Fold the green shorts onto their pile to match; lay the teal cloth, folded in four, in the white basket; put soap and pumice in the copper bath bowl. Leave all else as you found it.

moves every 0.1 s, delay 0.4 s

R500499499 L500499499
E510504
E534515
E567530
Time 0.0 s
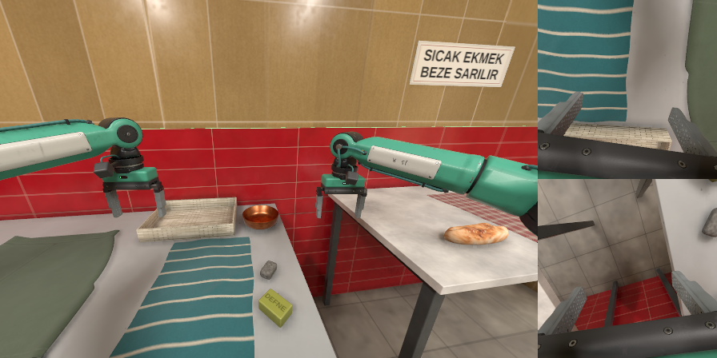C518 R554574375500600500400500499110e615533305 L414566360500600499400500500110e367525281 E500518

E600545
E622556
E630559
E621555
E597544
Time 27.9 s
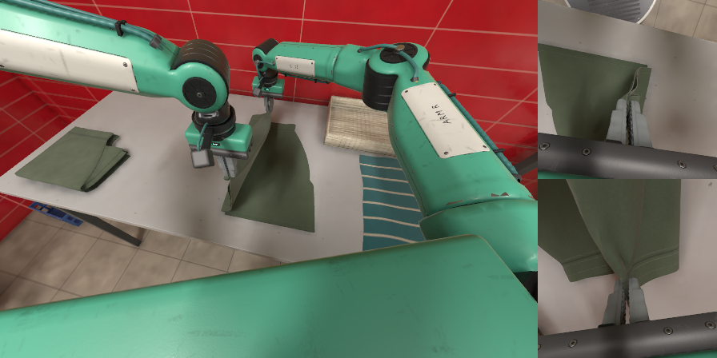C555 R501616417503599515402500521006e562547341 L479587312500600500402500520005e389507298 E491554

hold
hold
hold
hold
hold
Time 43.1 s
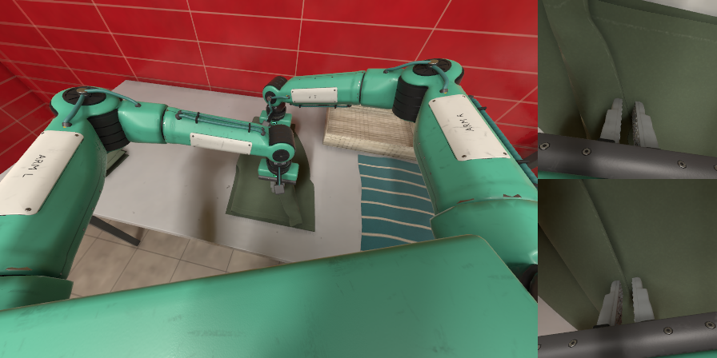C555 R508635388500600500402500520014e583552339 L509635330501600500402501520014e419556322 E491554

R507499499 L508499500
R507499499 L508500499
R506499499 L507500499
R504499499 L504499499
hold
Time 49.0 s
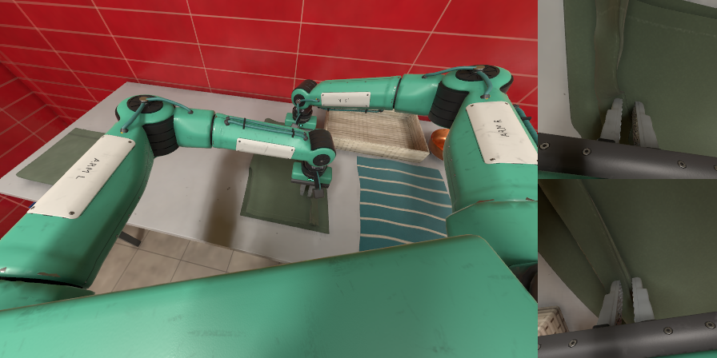C555 R531637388500600500402500520014e601553334 L533637328500600500402500520014e442561323 E491554

R501499499 L501499498
R503498498 L502498498
R504498498 L504498498
R505499499 L505499498
R505499499 L505499498
R505499499 L505499498
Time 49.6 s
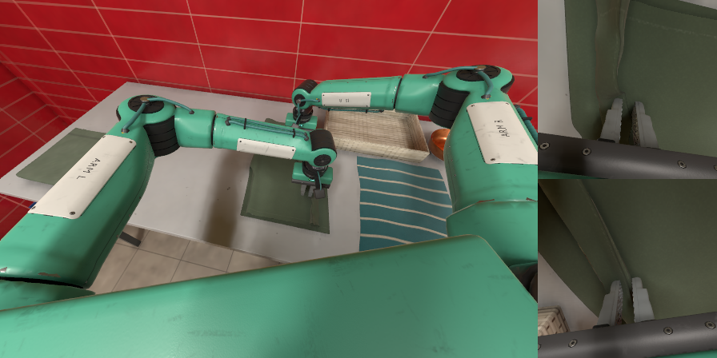C555 R531637388500600500402500520014e601553334 L533637328501600500402501520014e443561323 E491554

R505499499 L505500498
R505499500 L505500497
R505499500 L505499497
R505499499 L505499498
R504499499 L505499498
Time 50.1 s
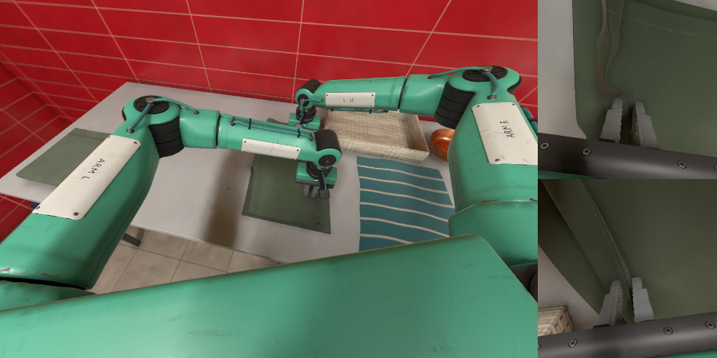C555 R534637388500600500402500520014e604552333 L536637328500600500402500520014e445562323 E491554

R504499499 L505499498
L503499498
R501499499
hold
hold
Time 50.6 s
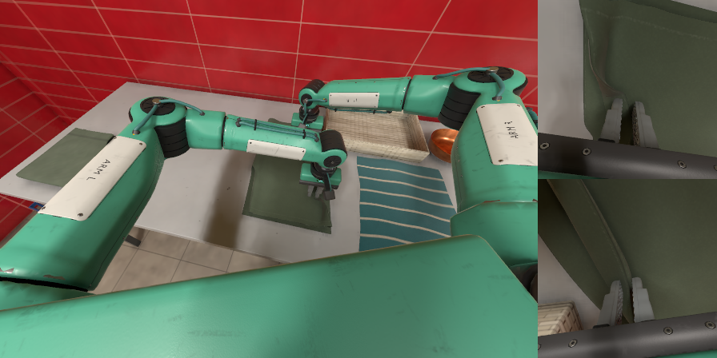C555 R536637388500600500402500520014e605553332 L539637327501600500402500520014e448562323 E491554

hold
R501499498 L502499499
R503499498 L504499498
R505499497 L505499497
R504498497 L505499497
R504498497 L505499498
R504499498 L505499498
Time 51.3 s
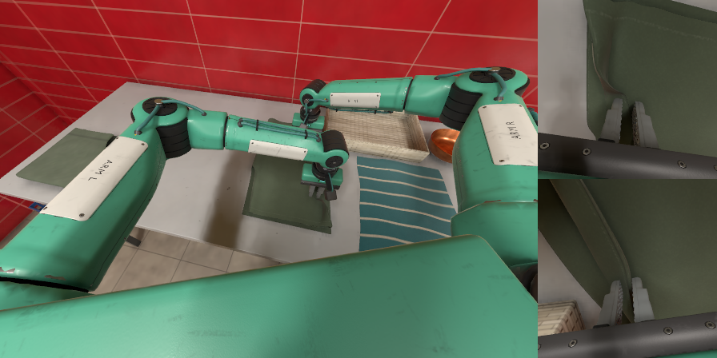C555 R537637388500600500402500520014e606553331 L540637327501600500402501520014e449562323 E491554

R504499498 L505499498
R504499497 L505499498
R504498497 L505499498
R504498497 L505498497
R503498497 L505498497
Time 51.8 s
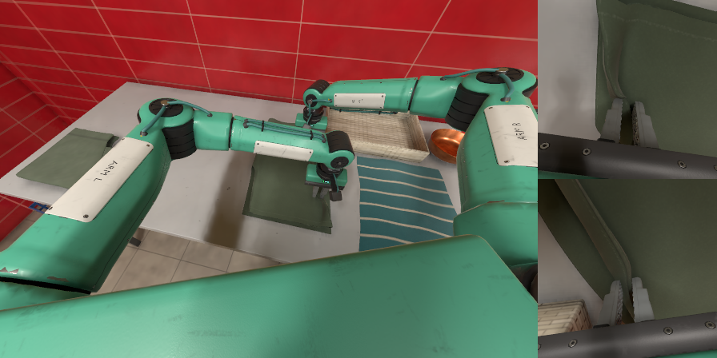C555 R540637387500600500402500520014e609552330 L543637326500600500402500520014e452563323 E491554

R502496497 L505497498
R501492498 L504492498
R501486498 L503486498
R499479499 L501479498e501488500
R498475499 L500475499e500485501
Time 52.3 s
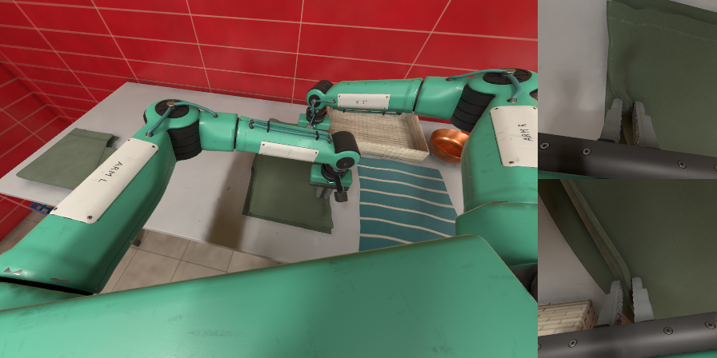C555 R542637386500600500402500520014e611552329 L546637325500600500402500520014e455563322 E491554

R497481499 L499482499
L499494499
hold
hold
hold
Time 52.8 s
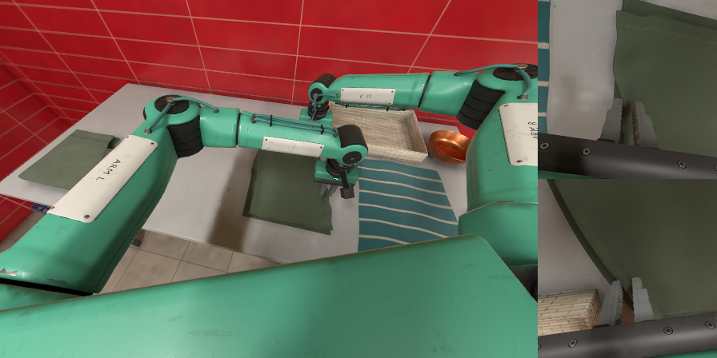C555 R542630386500600500402500520014e612549328 L547630325501600500402501520014e456559322 E491554

hold
hold
L498499498
hold
R499498499 L499499499
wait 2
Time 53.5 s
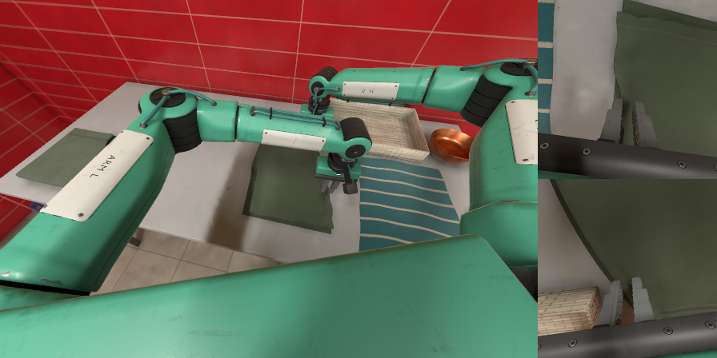C555 R542627386500600500402500520014e612548328 L547627325501600500402500520014e456557322 E491554

R501494498500505500540e501504499 L490494501500504500540
R502490496500509500540 L481490503500509500540
R503487495500511500540 L476487505500511500540
R503486495500511500521 L476486504500512500523
R504487494500512500500 L475487505500512501500
R503487494500513500500 L474486506500513501500
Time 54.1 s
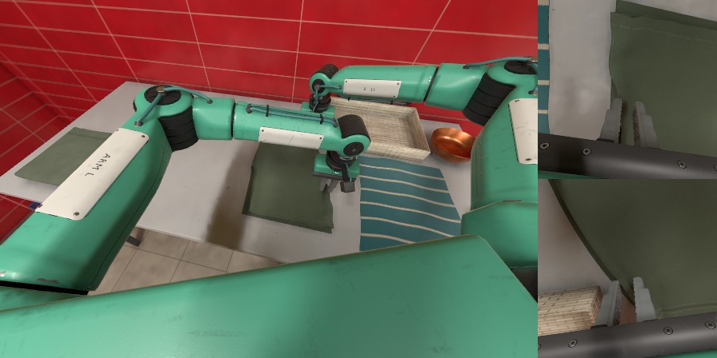C555 R543623385500600500403500525028e612546328 L544624326500600500403500524027e454555323 E491554

R503487493500514500500 L474486506500514500500
R502487492500515500500 L473487507500515500500e475491499
R502487490500516500500e505494496 L472488508500516500500
R503488489499516500500e505492496 L473489508500516501500
R502490489500517500500e503491497 L474491508500517501500
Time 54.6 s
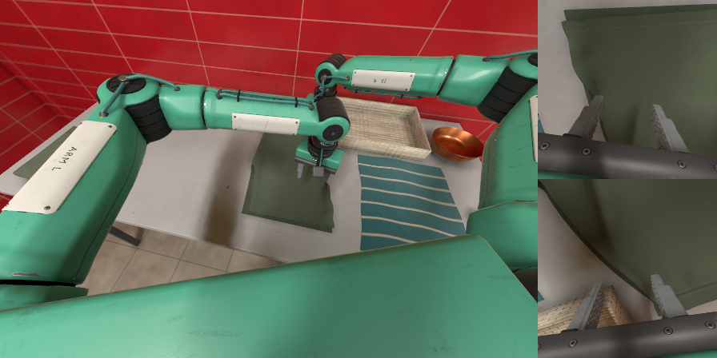C555 R545617383500600500411500546060e616543325 L532616329500600500411500546061e441552324 E491554

R501494488500518500500e503497497 L474494508500518500500
R500493487500519500500 L474493510500519500500
R500493485500519500500 L475493511500519500500
R499494483500519500500 L477494512500519500500
R499494482500519500500 L477495513500519500500
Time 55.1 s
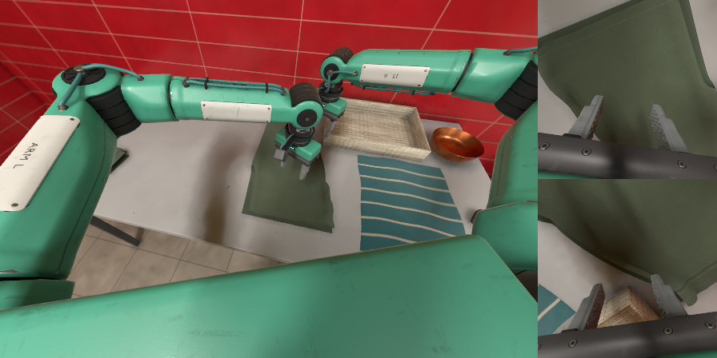C555 R546612378500600500429500571060e619540322 L518612334500600500429500571061e428547323 E491554

R499495481500519500500 L478495514501519501500
R498495480500518500500 L480495514501518501500
R498496479499518500500 L482496514500518500500
R498496479499517500500 L484497514500517500500
R497497480500516500500e502495497 L486497515500516500500
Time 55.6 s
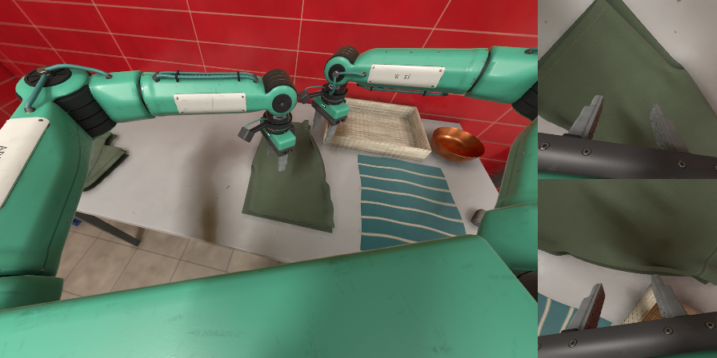C555 R546608370500600500459500591060e623538319 L505609341500600499459501591061e416547321 E491554

R497497480500515500500 L488497514500515500500
R497497481500514500500 L489498513501514500500
R497498481500513500500 L490498512501513500500
R497498482500512500500 L492498511500512500500
R496498483499512500500 L493499511500512500500
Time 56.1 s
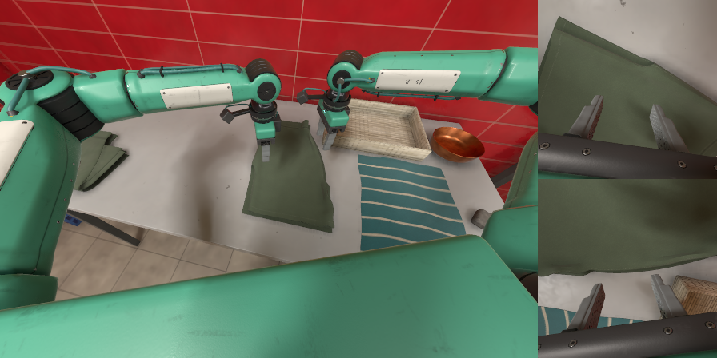C555 R546607360500600500489500599060e627537316 L497607349500600499490501599061e410548319 E491554

R496499483499511500500 L494499510501511500500
R496499484500510500500 L494499510501510500500
R497499490500506500500 L497499505500506500500
L499499501500502500500
hold
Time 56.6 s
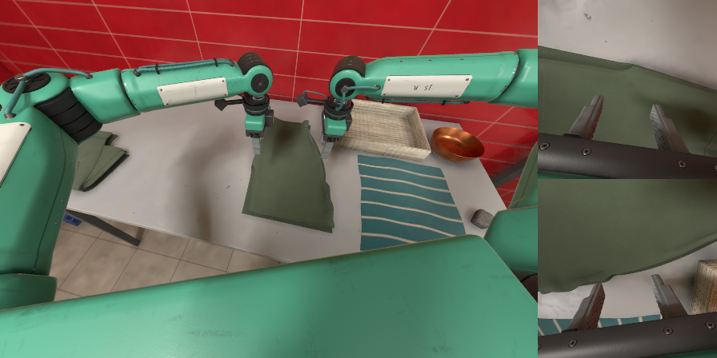C555 R544607351500600500513500599060e629536314 L493607356500600500513500599061e408549319 E491554

L499499499
R499500498 L499500499
R499507498 L500507499e503501501
R499515498e496503504 L501516499
R499522499e495507506 L501522499
R498526499e495510507 L501526498
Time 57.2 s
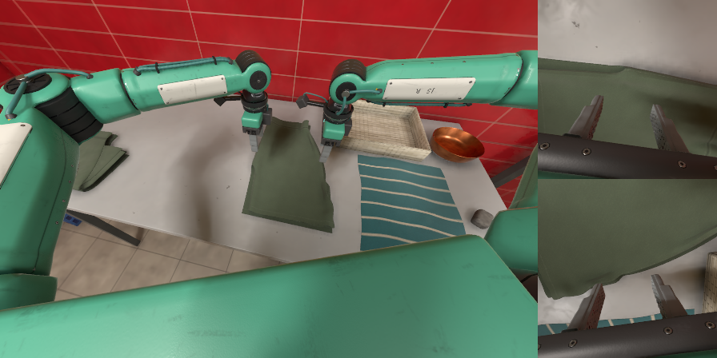C555 R544607347500600500520501598060e629536313 L492607358500600500521500598061e408549319 E491554

R497530498 L502529498
R497530498501500500500 L502531499
R498529498 L502530499
R499527498 L502527499
R498524498 L502523498
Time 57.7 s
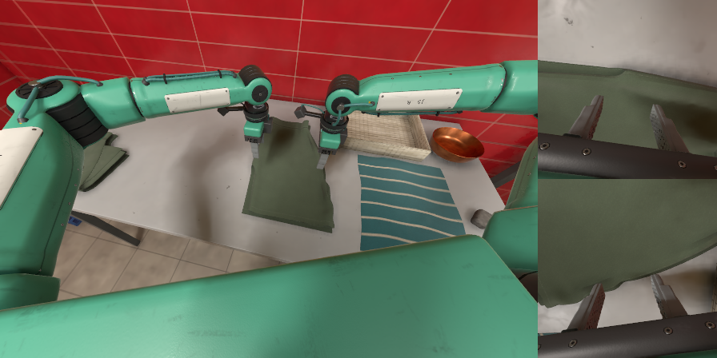C555 R543616347500600499520501598060e628539315 L493616358500600500521500598061e409552319 E491554

R498519498 L501519499
R499510499 L500511499
hold
hold
hold
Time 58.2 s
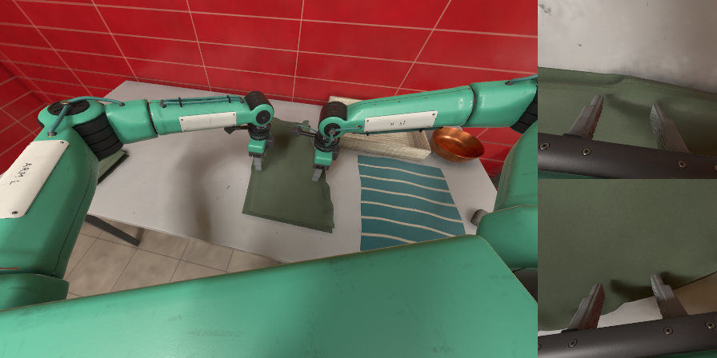C555 R542632347500600500520500598060e626546318 L494631358500600500521500598061e411561320 E491554

R499499499500500499500 L499499499
R499500499 L499501499
R499502499 L499502499
R499502499 L500502499
R499502499 L500502499
